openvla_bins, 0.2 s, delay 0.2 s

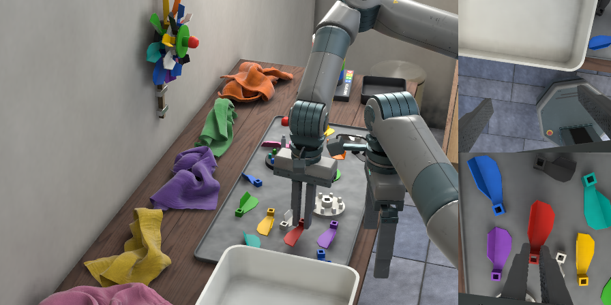R 163 153 1712, 0 86 51, -91 -21 35, 15. L 258 164 1341, 0 86 51, 3 -51 86, 128. Camera 1048, 0 -86 -51

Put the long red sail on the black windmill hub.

134 105 164 127 67 90 0 128 128 128 128 128 128 255
